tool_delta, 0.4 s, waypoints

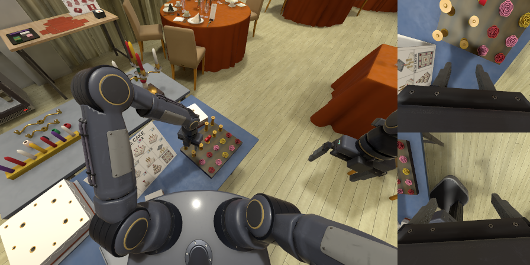R 430 448 167, 0 100 0, 84 0 -55, 110. L -41 670 362, -1 100 -1, 91 0 -42, 49. Base. Head -1 56. Camera 829, 0 83 56, 100 0 0

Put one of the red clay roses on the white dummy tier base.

R500500500 L566581582500501520500 B500500500
